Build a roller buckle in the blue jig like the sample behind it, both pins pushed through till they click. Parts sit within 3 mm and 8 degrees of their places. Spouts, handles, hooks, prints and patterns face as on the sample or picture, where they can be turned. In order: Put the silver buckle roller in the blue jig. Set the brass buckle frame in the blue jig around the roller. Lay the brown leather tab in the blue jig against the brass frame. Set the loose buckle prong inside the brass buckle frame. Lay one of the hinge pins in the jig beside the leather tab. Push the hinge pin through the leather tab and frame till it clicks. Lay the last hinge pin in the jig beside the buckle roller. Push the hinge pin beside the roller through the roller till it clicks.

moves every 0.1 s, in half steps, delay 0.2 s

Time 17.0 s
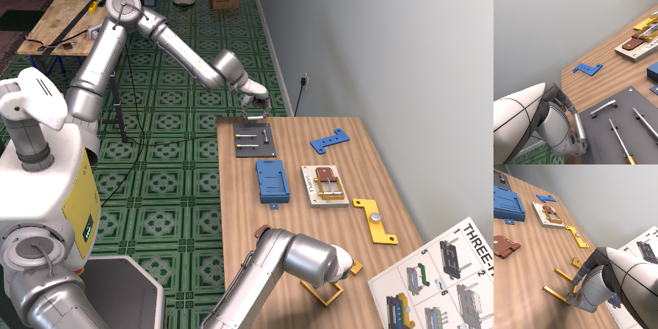C543 R559692362500600500575500566007t516534634i517567635m507547580r489543571e478658284 L522696523502600500403502476033t513484634i516418635m507452568r489454560e413617536

L511488399t500491499e541496480
L512496391500504500500t500491499e550498475
L511498388500504500500t500491499e554500470
L511496388500504500500t500491499e558502468
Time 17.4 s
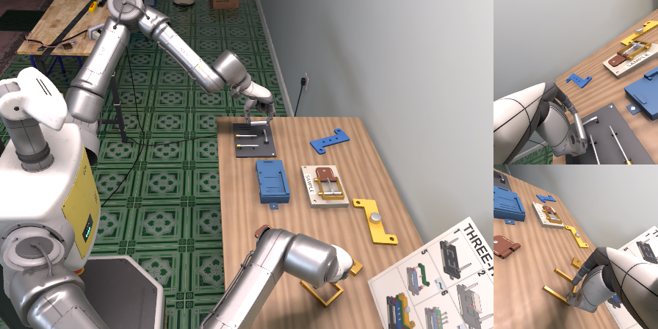C543 R559692362500600500575500566007t516534634i517567635m507547580r489543571e478658284 L525691505502600501402502478033t513484634i516418635m507452568r489454560e417614533

L511498388t500491499e559498460
L511498388497504501500t500491499e565520471
L510500396497504501500t500491499e573570504
L505500429t500491499e564592524
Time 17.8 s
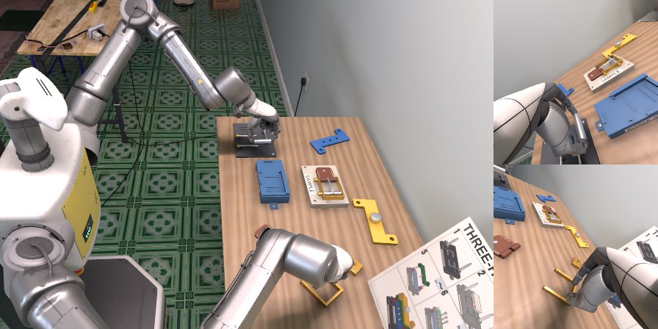C543 R559692362500600500575500566007t516534634i517567635m507547580r489543571e478658284 L527690484502600501402502480033t513484634i516418635m507452568r489454560e429614526

L502496472498502499500t500491499e535562519
Lt500491499
Lt500491499
Lt500491499
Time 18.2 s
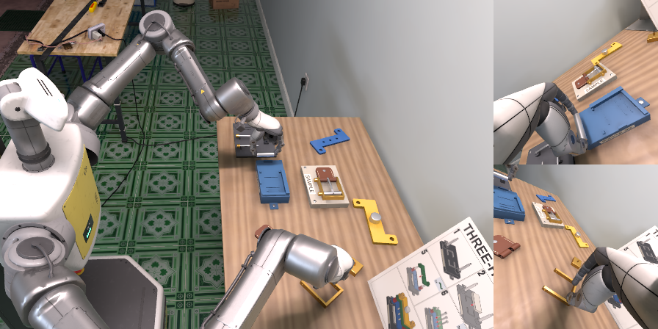C543 R559692362500600500575500566007t516534634i517567635m507547580r489543571e478658284 L529690468501600501402501482033t513484634i516418635m507452568r489454560e440628528

Lt500491499
Lt500491499
Lt500491499
Lt500491499
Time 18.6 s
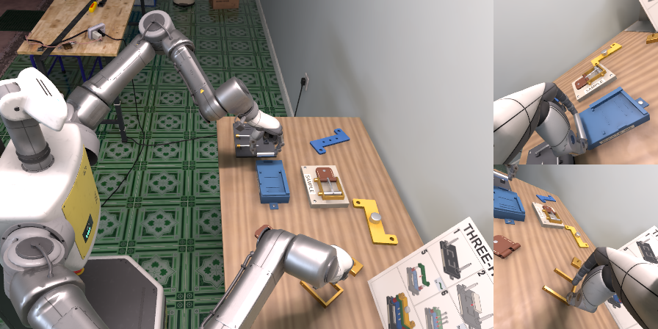C543 R559692361500600500575500566007t516534634i517567635m507547580r489543571e478658284 L529690468501600500402501483033t513484634i516418635m507452568r489454560e440628528

R496498503 L496498503t500491499 B500499500
R498498508 L497498507t500491499 B500498499
R498498513 L497498512t500491499 B500496499
R499498515 L497498516t500491499 B499494498
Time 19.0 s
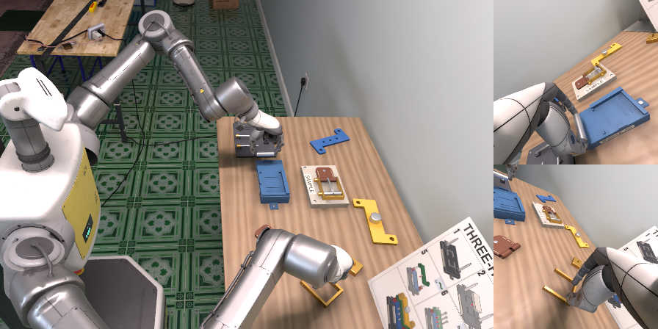C543 R559692362500600500575500566007t516534634i517567635m507547580r489543571e478658284 L529690469501600500402501483033t513484634i516418635m507452568r489454560e440628528

R499498521500498500500 L495498520500498500500t500491499 B499492498
R497498525 L494498522t500491499 B499490498
R500498529e514496518 L496498527t500491499 B499489497
R501500531500498500500 L496498531t500491499 B499488497
